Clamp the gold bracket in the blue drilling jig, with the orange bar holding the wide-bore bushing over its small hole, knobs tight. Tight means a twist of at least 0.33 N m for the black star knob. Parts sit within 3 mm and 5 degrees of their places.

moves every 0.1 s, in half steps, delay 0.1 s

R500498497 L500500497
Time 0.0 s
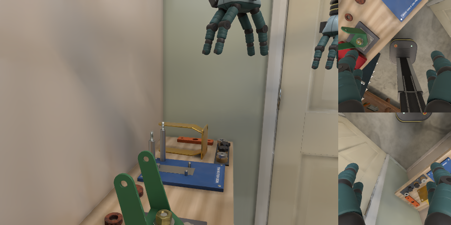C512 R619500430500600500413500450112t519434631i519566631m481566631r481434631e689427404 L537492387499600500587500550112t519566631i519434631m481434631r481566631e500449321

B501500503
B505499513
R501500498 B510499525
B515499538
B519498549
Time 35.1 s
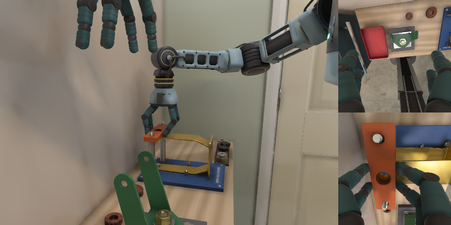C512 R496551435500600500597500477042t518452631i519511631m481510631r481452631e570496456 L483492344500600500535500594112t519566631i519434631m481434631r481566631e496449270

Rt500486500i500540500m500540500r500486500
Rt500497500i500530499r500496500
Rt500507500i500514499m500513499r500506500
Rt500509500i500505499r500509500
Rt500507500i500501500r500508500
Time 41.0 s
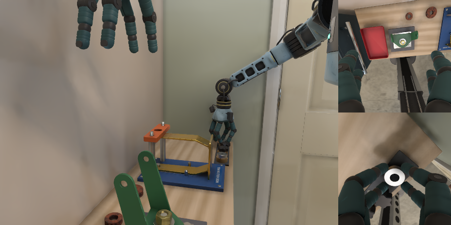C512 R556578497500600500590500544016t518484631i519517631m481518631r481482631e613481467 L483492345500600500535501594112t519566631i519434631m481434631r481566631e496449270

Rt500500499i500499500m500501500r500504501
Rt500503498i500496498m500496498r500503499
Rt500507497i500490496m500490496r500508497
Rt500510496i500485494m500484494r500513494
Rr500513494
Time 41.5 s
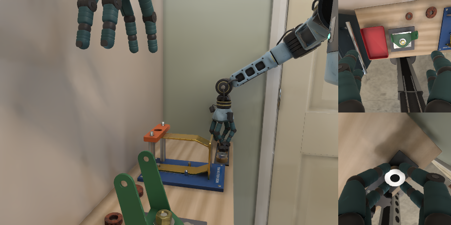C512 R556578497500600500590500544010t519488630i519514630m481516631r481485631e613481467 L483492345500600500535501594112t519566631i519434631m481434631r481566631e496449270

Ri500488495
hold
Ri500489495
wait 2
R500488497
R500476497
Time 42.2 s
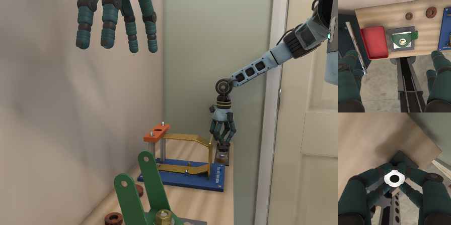C512 R556578497500600500590500544005t519490629i519511630m481515630r481485630e614481467 L483492345500600500535501594112t519566631i519434631m481434631r481566631e496449270

R500460497
R497450495
R485442481
R469438465500502500500
R448436447500504500500
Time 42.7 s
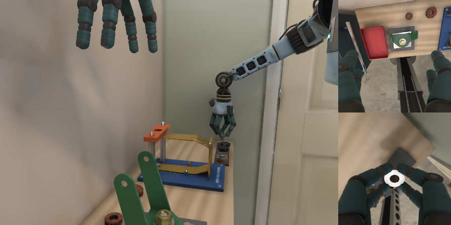C512 R554568495500600501590500544005t519490629i519511630m481515630r481485630e616476468 L483492345500600500535501594112t519566631i519434631m481434631r481566631e496449270

R432434432500506500500
R421436420497506500500
R418438417497506500500
R415444415500506500500
R414448413500506500500e436530503
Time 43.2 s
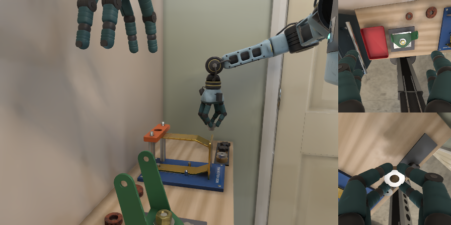C512 R538555479500600500592500540005t519490629i519511630m481515630r481485630e610480468 L483492345500600500535501594112t519566631i519434631m481434631r481566631e496449270

R412450412500506500500
R411454411500508500500
R409458409500512500500
R406464410499516502500
R406468410499520502500
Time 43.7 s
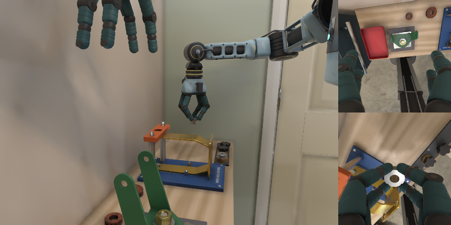C512 R517544460500600501594499534005t519490629i519511630m481515630r481485630e591487467 L483492345499600500535501594112t519566631i519434631m481434631r481566631e496449270

R408472411499524502500
R414476413500524500500
R420482421500522500500
R435490435502518501500
R451496449500514503500
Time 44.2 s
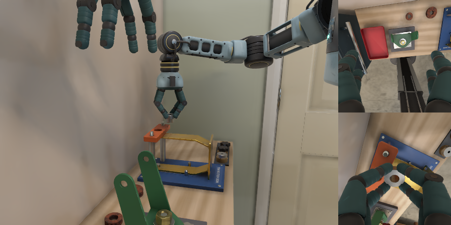C512 R497539441501600500599499517005t519490629i519511630m481515630r481485630e570491458 L483492344499600500535501594112t519566631i519434631m481434631r481566631e496449270

R471504469500510503500
R486512485
R497512495
hold
hold
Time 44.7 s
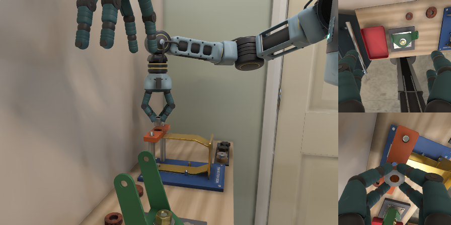C512 R492541436500600500599500511005t519490629i519511630m481515630r481485630e566492456 L483492344500600500535500593112t519566631i519434631m481434631r481566631e496449270

hold
R503506500
R504514501
R503516503500498500500
R502514501500494500500
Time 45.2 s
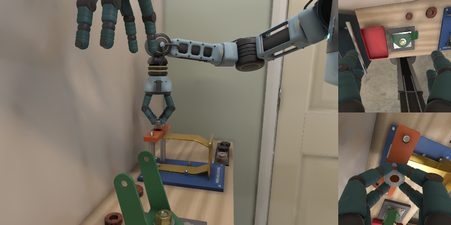C512 R492543436500600500599500512005t519490629i519511630m481515630r481485630e566493456 L483492344500600500535500594112t519566631i519434631m481434631r481566631e496449270

R503510500500488500500
R503508500500484500500
R503510500500480500500
R501512498500478500500
R503512497500478500500
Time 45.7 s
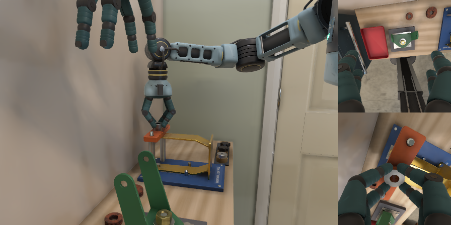C512 R492546436500600500597500524005t519490629i519511630m481515630r481485630e566493455 L483492344500600500535500594112t519566631i519434631m481434631r481566631e496449270

R503512500500480500500
R503508500500486500500
R503504500500490500500
R503502497
hold
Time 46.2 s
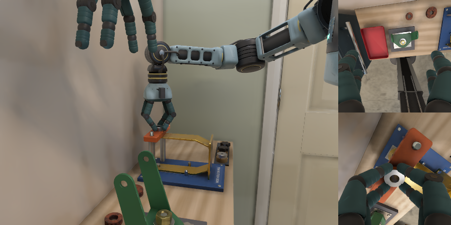C512 R492548437500600500594500534005t519490629i519511630m481515630r481485630e566494455 L483492344500600500535500594112t519566631i519434631m481434631r481566631e496449270

hold
Rt499505499i500492497m500489496r500511496
R503500500t499497500i500500499m500497498r500503498
Rt499489501i500510501m500506500r500494500
Rt499486501i500513501m500509501r500491501
Rt500487501i500514501m500510501r500491501
Rt500494501i500509501m500506501r500493501
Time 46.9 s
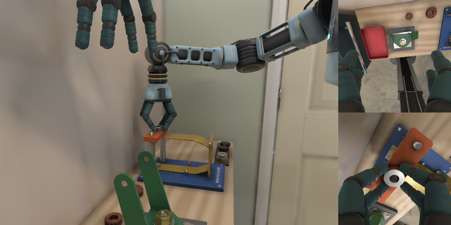C512 R492548437500600500594500534026t518478631i519520630m481521631r481479630e566494455 L483492344500600500535500594112t519566631i519434631m481434631r481566631e496449270

Rt500499500r500495501
Rt500501500i500501500r500496501
hold
R501498498i500499500
R501494498
R501484498
R506474500r500501500
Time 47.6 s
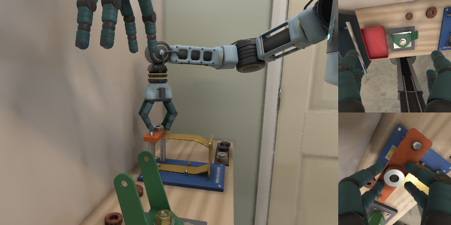C512 R492547437500600500594500534034t519475631i519525631m481525631r481473631e566493455 L483492344500600500535500594112t519566631i519434631m481434631r481566631e496449270

R511466502
R525468508500502500500t500502500i500497500m500496499r500504499
R545476518500506500500t500505499i500492498m500491498r500509498
R570490532500510500500t500502499i500498499m500497499r500504499
R592504544500514500500t500505499i500493498m500493498r500508498
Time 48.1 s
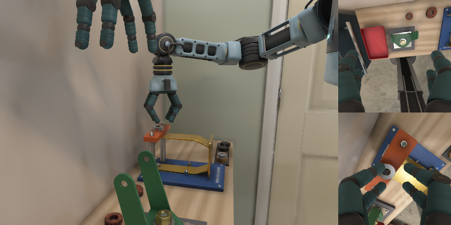C512 R498541440500600500595500531025t519479630i519520630m481520630r481479630e573491460 L483492344500600500535500594112t519566631i519434631m481434631r481566631e496449270

R605518553500516500500t500499501i500502501m500503501r500498501
R610530557500516500500
R611542558498516499500
R609550558500516497500
R606554558500516497500
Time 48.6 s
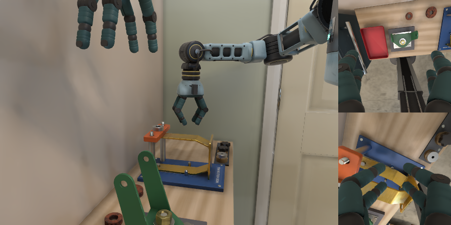C512 R522549452500600500598500519028t519478631i519522631m481522631r481478631e597487467 L483492344500600500535500594112t519566631i519434631m481434631r481566631e496449270

R604554557500516500500
R603554556500516500500
R598552555500516500500
R588548548501514498500
R573544541501510498500
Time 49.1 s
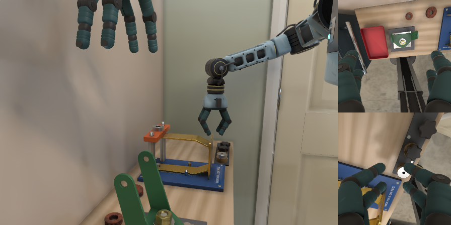C512 R544561465500600500600500507028t519478631i519522631m481522631r481478631e615477468 L483492344500600500535500594112t519566631i519434631m481434631r481566631e496449270

R553538528501508498500
R534532516
R519522506
hold
R503502500
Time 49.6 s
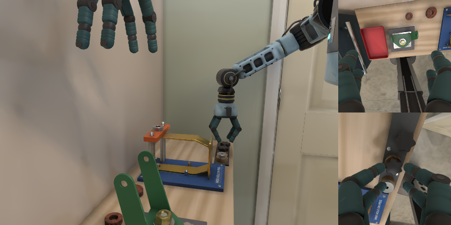C512 R552568469500600500600500504028t519478631i519522631m481522631r481478631e618474467 L483492345500600500535500594112t519566631i519434631m481434631r481566631e496449270

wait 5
R498498496
hold
hold
hold
R501508498499510502500
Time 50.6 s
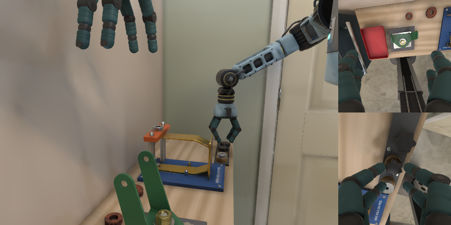C512 R551568469500600500600500504028t519478631i519522631m481522631r481478631e618475467 L483492344500600500535500594112t519566631i519434631m481434631r481566631e496449270

R500518500499518502500
R502528501500522500500
R503532500500520500500
R501532498500514500500
R500528497
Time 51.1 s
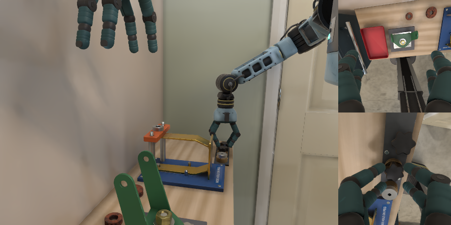C512 R551574470500600499600500490028t519478631i519522631m481522631r481478631e616478467 L483492345500600500535500594112t519566631i519434631m481434631r481566631e496449270

R501520498
R501512498
R501506498
hold
hold
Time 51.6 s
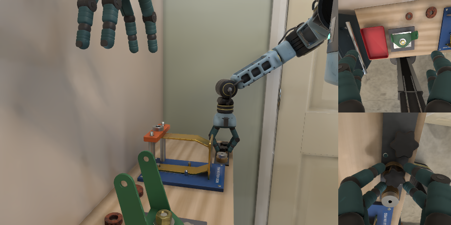C512 R551577470500600500599500489028t519478631i519522631m481522631r481478631e615480467 L483492344500600500535500594112t519566631i519434631m481434631r481566631e496449270

Rt500505500i500496500m500495500r500505500
hold
Rt500505500i500496500m500495500r500505500
Rt500505500i500499500m500495500r500502500
Rt500505500i500501500m500495500r500500499
Rt500505500m500499500
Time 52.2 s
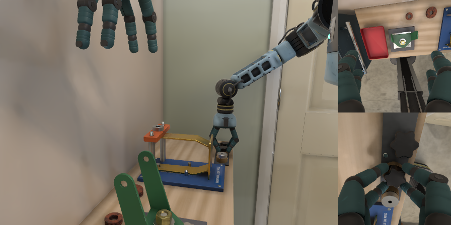C512 R551577470500600500599500489018t519485631i519519631m481517631r481481632e615480467 L483492344500600500535500594112t519566631i519434631m481434631r481566631e496449270

Rt500502499i500497499m500497499r500504499
Rt500505497i500490497m500491496r500510497
Rt500508496i500485495m500485494r500515495
Ri500488496
Rt499507497i500491497m500487495r500510497
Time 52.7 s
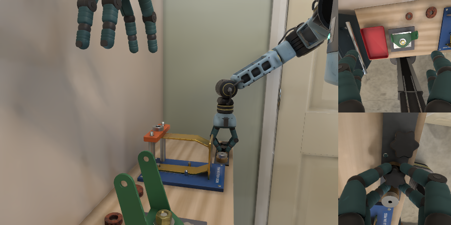C512 R551577470500600500599500489010t519488630i519515630m481513630r481487630e615480467 L483492345500600500535500594112t519566631i519434631m481434631r481566631e496449270

Rr500509497
hold
hold
R503490497
R503478497
R500464497
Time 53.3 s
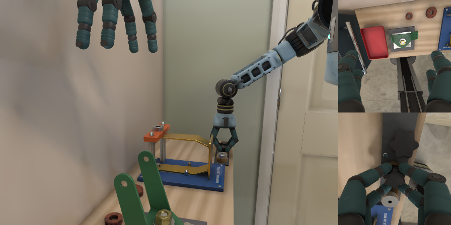C512 R551576470500600500599500489010t519488630i519514630m481513630r481487630e616479467 L483492345500600500535500594112t519566631i519434631m481434631r481566631e496449270

R497454495
R488446487500498500500
R473444473500494500500
R452440458500490500500
R437436444500488500500
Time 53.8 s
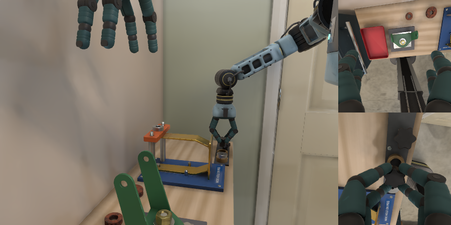C512 R548566467500600500600500491010t519488630i519514630m481513630r481487630e616476467 L483492345500600500535501594112t519566631i519434631m481434631r481566631e496449270

R424434435502486501500t499508497i500490497m500486494r500510496
R418436430502484501500r500511496
R413440426500480500500i500490496e422544501
R412442425500478500500e410544496
R410446426500472500500e402538491
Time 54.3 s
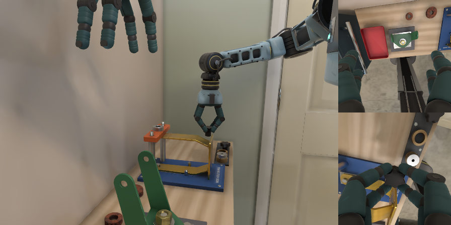C512 R530552453500600500600500504009t519488630i519514630m481513630r481487630e602485468 L483492344499600500535501594112t519566631i519434631m481434631r481566631e496449270

R409452425502468501500
R406456425502466501500
R403458425502468501500
R403460425502472501500
R405464427502476501500
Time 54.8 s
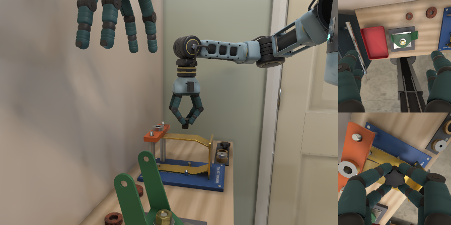C512 R509542436500600501596500528009t519488630i519514630m481513630r481487630e578491462 L483492344499600500535501594112t519566631i519434631m481434631r481566631e496449270

R413470432502482501500
R422474440502486501500
R439482451502490501500
R454492465500492503500
R473506479
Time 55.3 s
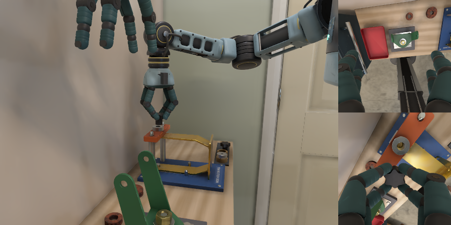C512 R491536423500600502592499540009t519488630i519514630m481513630r481487630e560491452 L483492344500600500535500594112t519566631i519434631m481434631r481566631e496449270

R488512489
R500512497i501490496m501486494r501511495
R503506500
hold
hold
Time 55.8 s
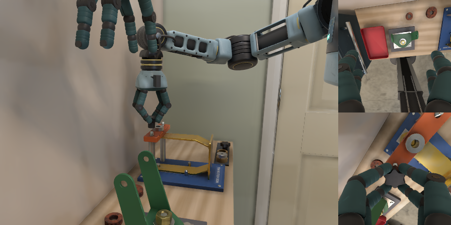C512 R488538421499600502591500541009t519489630i519514630m481513630r481487630e558492451 L483492344500600500535500594112t519566631i519434631m481434631r481566631e496449270

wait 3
R504498501
hold
Ri501490496m501486494r501511495
Ri501490496m501486494r501511495
Ri501490496m501486494r501511495
Ri501490496m501486494r501511495
R503502500i501490496m501486494r501511495
R503508500i501490496m501486494r501511495
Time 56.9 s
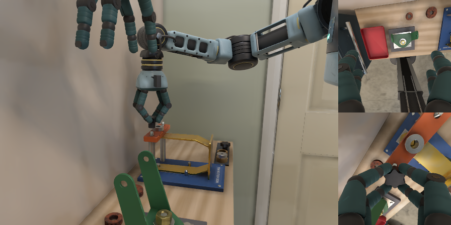C512 R488538421499600502591500541009t519489630i519514630m481513630r481487629e559492451 L483492344500600500535500594112t519566631i519434631m481434631r481566631e496449270

R503514500i501490496m501486494r501511495
R501514498i501490496m501486494r501511495
R501512498i501490496m501486494r501511495
R501510498i501490496m501486494r501511495
R503510500i502490496m502486494r501511495
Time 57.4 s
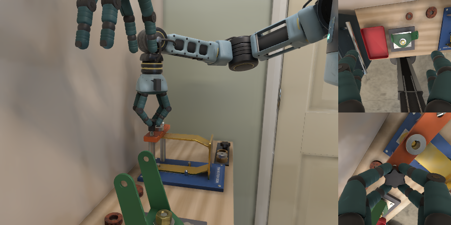C512 R488541421499600502591500541009t519489630i519514630m481513630r481487629e559493450 L483492344500600500535500594112t519566631i519434631m481434631r481566631e496449270

R504510498i502490496m502486494r502511495
R504510498i502490496m502486494r502511495
R504508498i502490497m502486494r502511496
R503508497t499506498i502492497m502488495r502509497
R504506495t498508497i502490496m502487494r502510496
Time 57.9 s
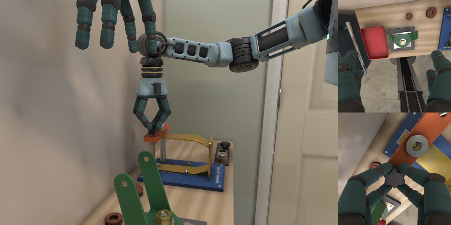C512 R488543422499600502591500541009t519488630i519514630m481512630r481488629e559493450 L483492345500600500535500593112t519566631i519434631m481434631r481566631e496449270

R504508495i502490496m502487494r502511496
Ri502491496m502487495r502511496
Ri502491496m502488495r502510496
Ri502491497m502488495r502510496
Ri502491497m502488495r502510496
Ri502491497m502488495r502510496
R503506497500522497500i502491496m502488495r502510496
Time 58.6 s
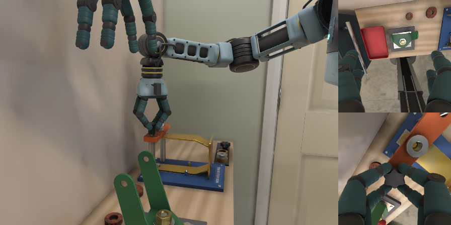C512 R488543422499600502591501541009t519488630i519514630m481511629r481488629e559493450 L483492344500600500535500594112t519566631i519434631m481434631r481566631e496449270

R503506497498564499500i502490496m502488495r502510496
R501506496500602500500i502491496m502488495r502510496
R500506497500622500500i502491497m502488495r502510496
R500506497500628500500i502491497m502488495r502510496
R500504500500630500500i502491497m502488495r502510496
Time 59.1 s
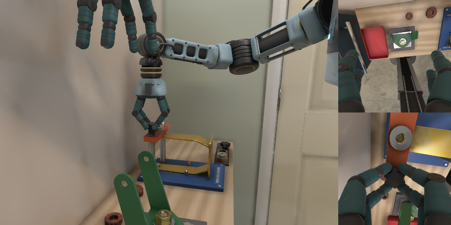C512 R488543422500600502596500472009t519488630i519514629m481512630r481488629e559496449 L483492344499600500535500593112t519566631i519434631m481434631r481566631e496449270

R500504500500630500500i502490496m502487495r502510496
R500504500498630499500i502490496m502487495r502510496
R500504500498628499500i502490496m502487495r502510496
R499502502500628500500i502490497m502487495r502510497
R500502503501628498500i502490497m502487495r502510497
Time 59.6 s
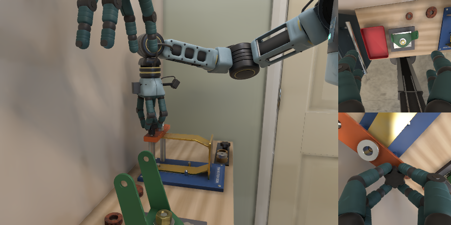C512 R488543422502600500529500404009t519488630i519514630m481512630r481488629e558499446 L483492344500600500535500594112t519566631i519434631m481434631r481566631e496449270

R500502503500630500500i502490496m502487495r502509496e499524483
R500502503500630500500t499504498i501495498m501493497r501505498
R502502504500630500500t500499500i500500499m500499500r500500499
R502502504500606500500t500498500i500502500m500502500r500498500
R502502504500564500500t500496500i500504500m500504500r500496500
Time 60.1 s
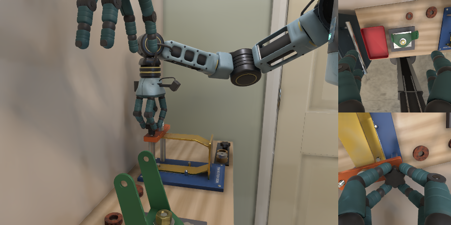C512 R488543422501600499438500421012t520487630i519515630m481513630r481487629e559504443 L483492344500600500535500594112t519566631i519434631m481434631r481566631e496449270

Rt499491500i500508500m500508500r500492500
Rt499490501i500509501m500509501r500490502
Rt499492501i500509501
Rt500498500i500507501r500497501
R503498500501476498500i500502500m500501500
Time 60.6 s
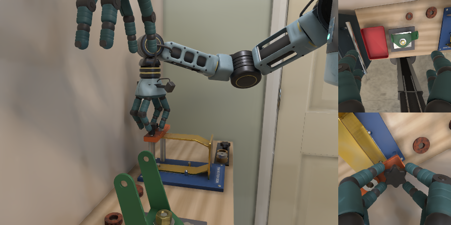C512 R487543422501600498430500429034t519476631i519526631m481523631r481477631e559504443 L483492344500600500535500593112t519566631i519434631m481434631r481566631e496449270

R503498497501434498500t500501500i500497500
R503496497503396497500i500496500
R501496498503376497500
R501496498504370495500
R503496497504370495500
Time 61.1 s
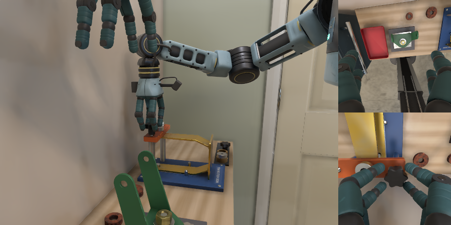C512 R488543422504600502496502400030t519477631i519523631m481523631r481478631e558500445 L483492344500600500535500594112t519566631i519434631m481434631r481566631e496449270

R503496497503370497500
R504496498503370497500
R504496498503370497500
R504496498503370497500
R504496498503370497500
